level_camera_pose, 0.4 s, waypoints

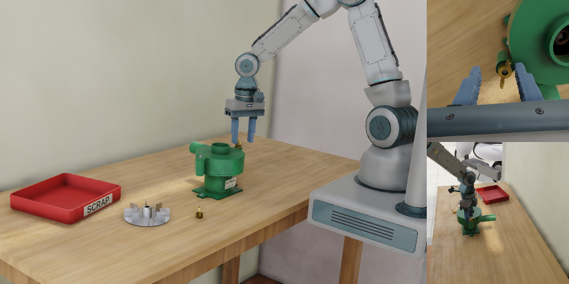R 114 427 1634, 0 100 0, -89 0 -45, 44. Base. Camera 574, 2 26 97, 100 -6 0
R528607659500600500411500455044 B500500500

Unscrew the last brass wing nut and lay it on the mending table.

R536607657500600500408500461044
